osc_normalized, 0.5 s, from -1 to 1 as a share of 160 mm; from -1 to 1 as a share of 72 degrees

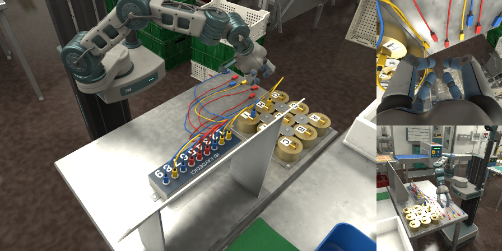R 521 336 114, 6 57 -82, -35 78 51, 31, tips 0 -25 157, 25 0 158, 0 25 157, -25 0 157. Base. Camera 1009 -427 717, -53 46 -71, 66 75 -1

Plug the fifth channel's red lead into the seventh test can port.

[-0.052, 0.013, -0.261, 0.018, -0.136, 0.238, 0.61, 0.000, 0.000, 0.000, 0.000, 0.000, 0.000, 0.000, 0.000, 0.000, 0.000, 0.000, 0.000, 0.000, 0.000, 0.000]
